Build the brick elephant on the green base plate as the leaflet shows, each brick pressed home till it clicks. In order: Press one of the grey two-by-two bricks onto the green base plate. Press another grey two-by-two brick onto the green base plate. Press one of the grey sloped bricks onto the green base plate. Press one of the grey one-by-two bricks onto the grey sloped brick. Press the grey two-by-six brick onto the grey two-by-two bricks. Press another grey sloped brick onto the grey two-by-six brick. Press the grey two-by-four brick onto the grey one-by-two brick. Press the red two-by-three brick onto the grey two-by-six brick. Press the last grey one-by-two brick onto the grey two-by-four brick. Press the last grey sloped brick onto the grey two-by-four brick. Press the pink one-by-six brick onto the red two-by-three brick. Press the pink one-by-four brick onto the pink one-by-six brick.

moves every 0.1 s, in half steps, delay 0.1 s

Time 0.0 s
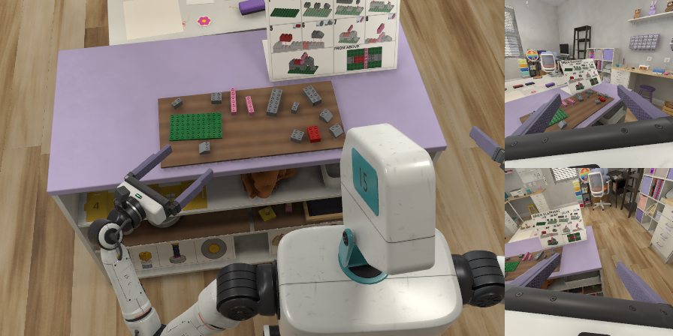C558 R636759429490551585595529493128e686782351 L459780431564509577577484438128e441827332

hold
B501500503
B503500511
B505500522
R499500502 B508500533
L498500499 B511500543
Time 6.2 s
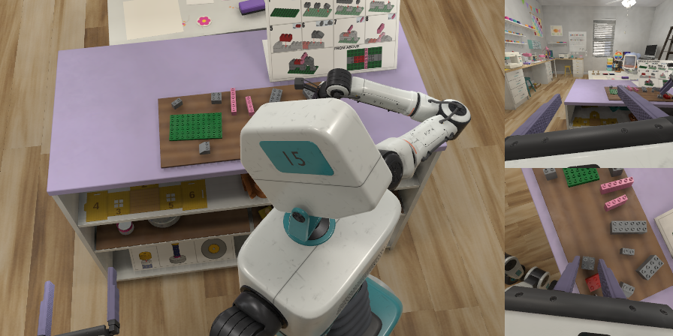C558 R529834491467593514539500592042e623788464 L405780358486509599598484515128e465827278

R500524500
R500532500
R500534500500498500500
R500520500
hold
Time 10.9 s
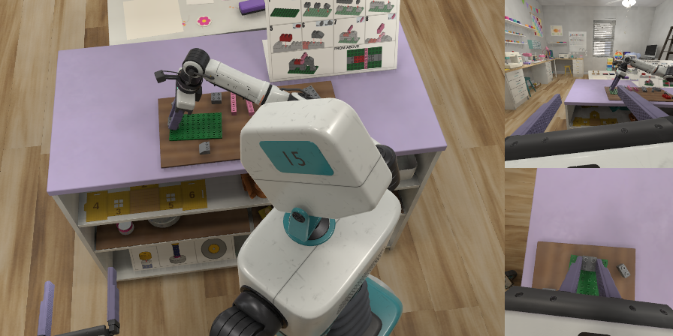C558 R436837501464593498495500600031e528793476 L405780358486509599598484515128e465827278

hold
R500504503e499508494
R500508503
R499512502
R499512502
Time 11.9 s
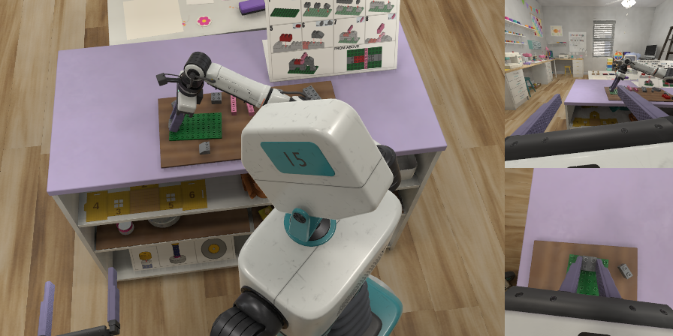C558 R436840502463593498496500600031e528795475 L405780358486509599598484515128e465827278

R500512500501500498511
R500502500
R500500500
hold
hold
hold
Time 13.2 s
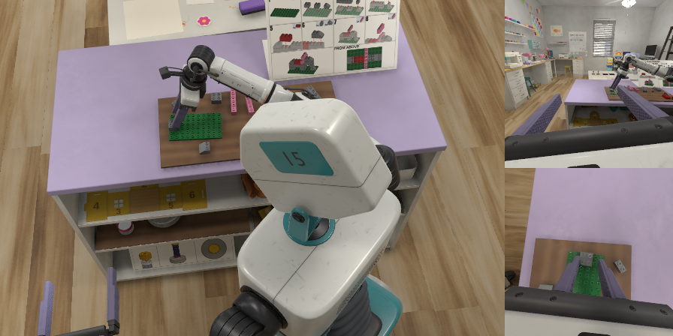C558 R440835505463593499496500600042e532794478 L404780358486509599598484515128e465827278

R578498566499500507500
R579500567499502507500
R576502565499502507500e556510513
R561500552e543504506
R544502537500500503500e529498508
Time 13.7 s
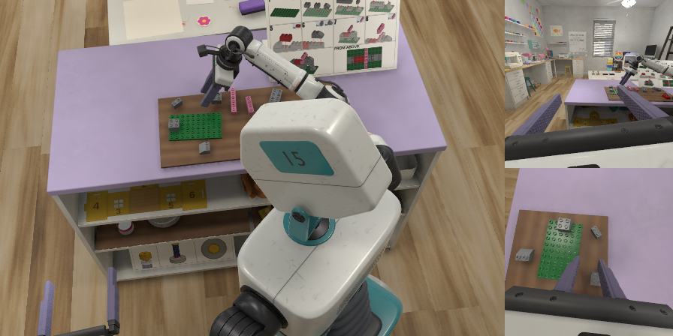C558 R461834523456590499498500600042e550796484 L405780358487509599598484515128e465827278

R522500520499500502500
hold
hold
hold
R500512500
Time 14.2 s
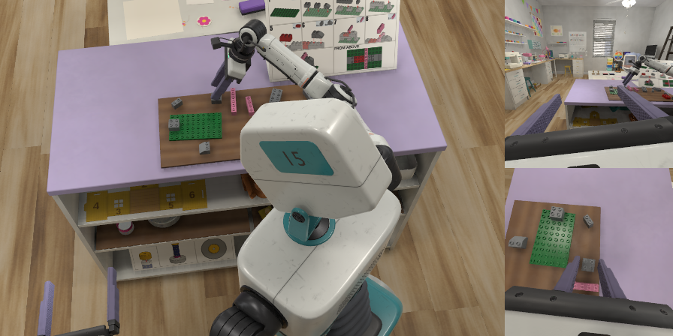C558 R467834529455589499498500600042e554796485 L404780358486509599598484515128e465827278

R500524500
R502532501
R502534501
R500522500
R498506499502502501500
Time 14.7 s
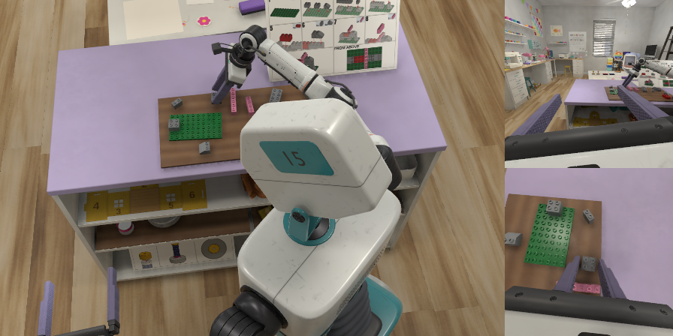C558 R467840529455589499498500600042e555798484 L405780358486509599598484515128e465827278

R500500500
R502500501500500500460
hold
R500502500
hold
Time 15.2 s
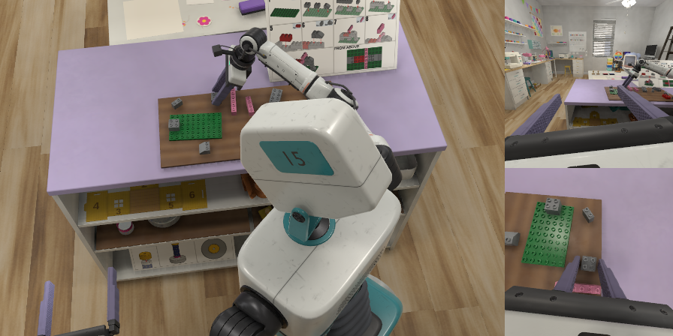C558 R467841529455589499498500600042e555799484 L405780358486509599598484515128e465827278

hold
hold
hold
hold
R497482495
R491462485
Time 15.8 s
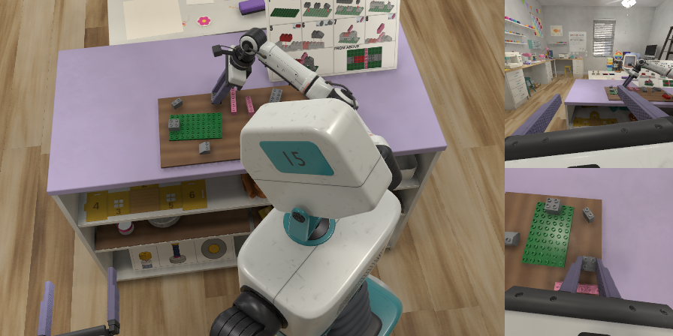C558 R467840528454589499498500600031e555798484 L405780358486509599598484515128e465827278

R475450457
R459452430500498500500
R450470415500496500500
R449490412e470518487
R458500427
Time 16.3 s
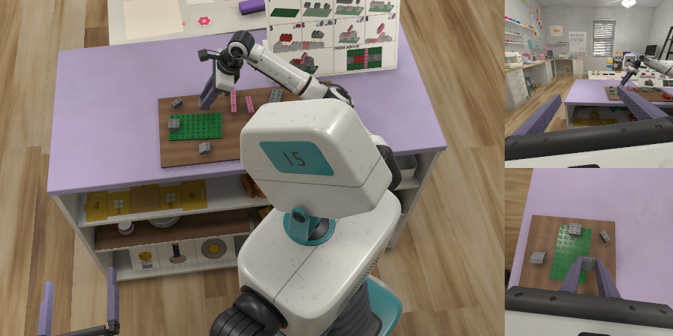C558 R456830510455589499497499600031e550799483 L405780358486509599598484515128e465827278

R469502448
R484508472497498500500
R495516491
R500512500
hold
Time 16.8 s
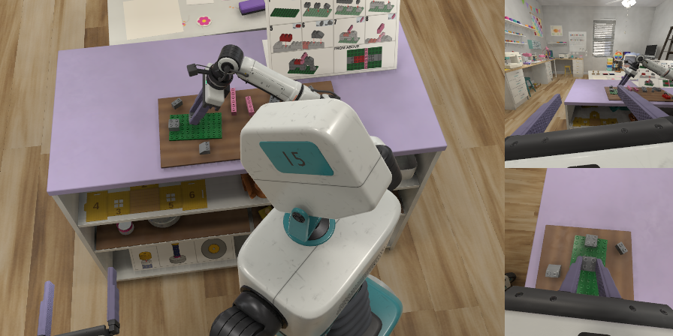C558 R452833502455589498496501600031e548801481 L405780358486509599598484515128e465827278

hold
hold
R499514502
R497528500
R498528499
R500520500
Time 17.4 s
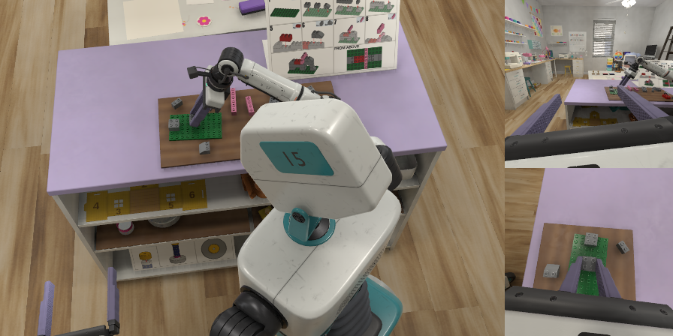C558 R452836503455589498496501600031e549803481 L405780358486509599598484515128e465827278

R500516500
R500514500
R500518500
R500524500501500498500
R500526500
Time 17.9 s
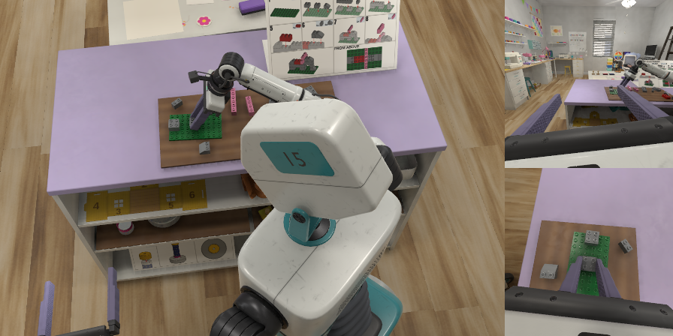C558 R452839503454589498496500600031e550804480 L405780358486509599598484515128e465827278

hold
hold
R500512500500500497511
R500502500
R500500500
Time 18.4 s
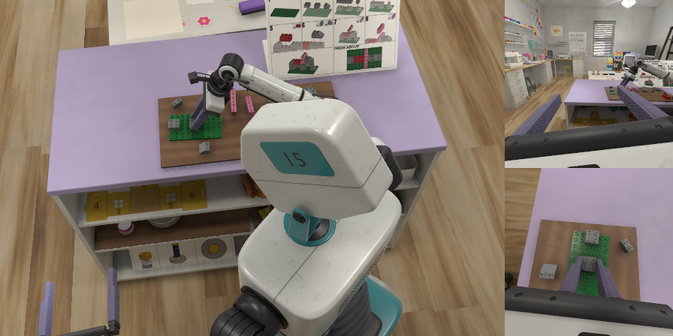C558 R452840503455589498496500600031e549804480 L405781358486509599598484515128e465827278

R500500500500500500500
hold
hold
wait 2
R503486500500498500500
R511474499501494498500
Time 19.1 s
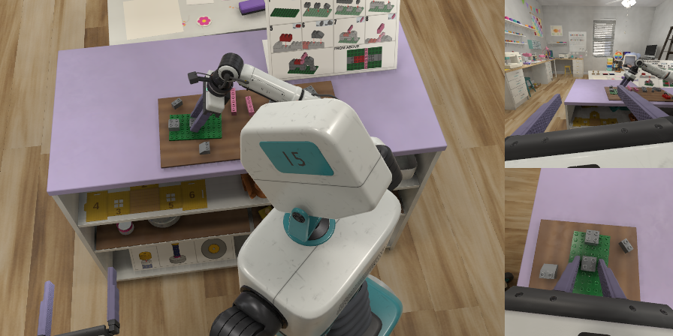C558 R452840503455589498496500600042e549804480 L405780358486509599598484515128e465827278

R531478496501484496500
R549488493499472494500
R557496492501466493500
R563500491502464491500e528496507
R566502491502464491500
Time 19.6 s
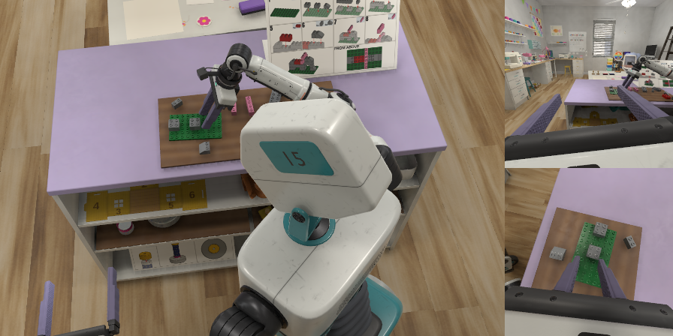C558 R463835501460591490474499596042e556801483 L405780358486509599598484515128e465827278

R564500489502464491500
R563500491503462492500
R565502492503462492500
R566502491505464491500
R564500489505464491500e538476510
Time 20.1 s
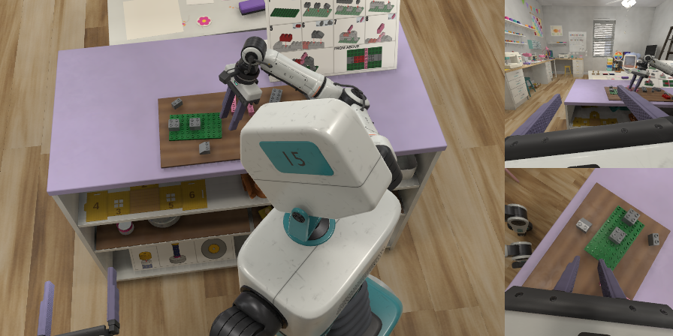C558 R481835499472594481441499581042e566799485 L405780358486509599598484515128e465827278

R563500491503464492500e541472509
R565498492505464494500e542472508
R566500491507464495500e546472506
R563500491507464495500e543476503
R563500491507464495500
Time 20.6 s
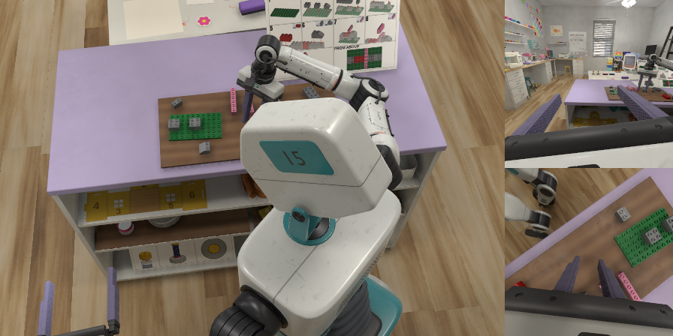C558 R498835496484596479419499559042e576792487 L405780358486509599598484515128e466827278

R564500489507464495500
R566500491507464495500
R565500492507462495500
R563500491508462496500
R563500491507464498500
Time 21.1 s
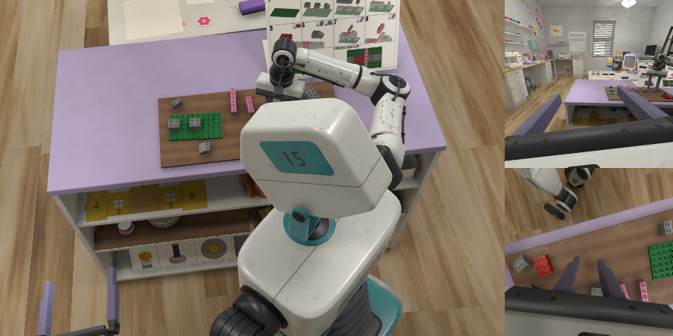C558 R516835494495598483404500526042e589787486 L405780358486509599598484515128e465827278

R563500491507464498500
R563500491508464499500
R566500491507464501500
R566500491507464501500
R563500491507464501500
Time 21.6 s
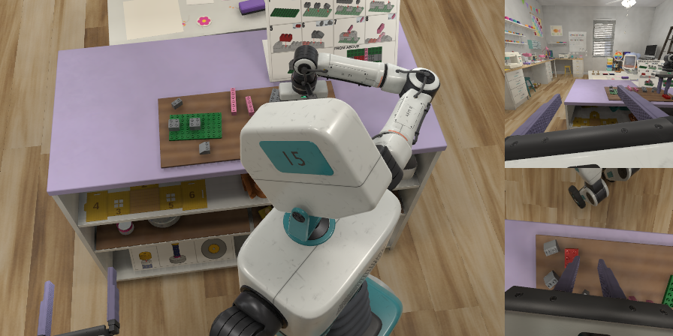C558 R536835491501600491401500487042e610772479 L405780358486509599598484515128e465827278

R564500489507464501500
R566500491508464503500
R562498492508466503500
R549498493504472501500
R535500494503480502500
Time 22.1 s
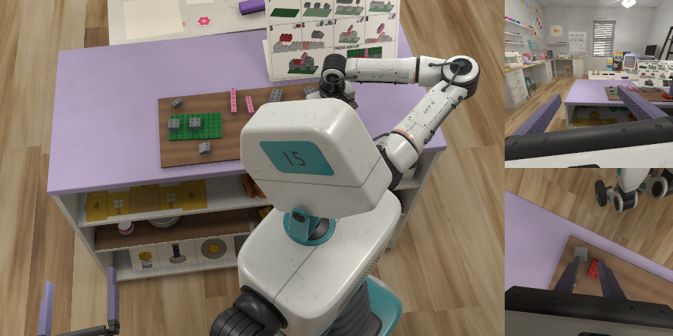C558 R553835488501600499411500455042e622749465 L405780358486509599598484515128e465827278

R520500498502490501500
hold
hold
hold
R500512500
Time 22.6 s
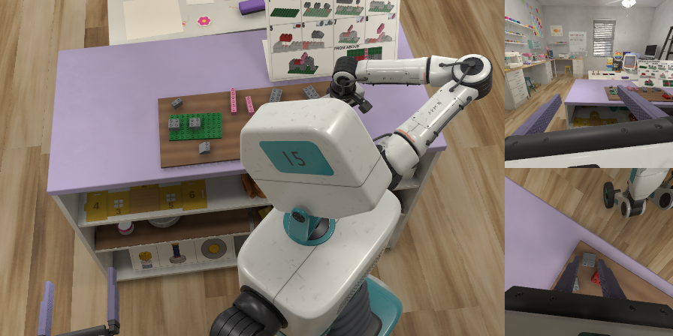C558 R556835488500600500414500449042e624746462 L405780358486509599598484515128e465827278

R500524500
R499532502
R499534502
R500522500
R500506500
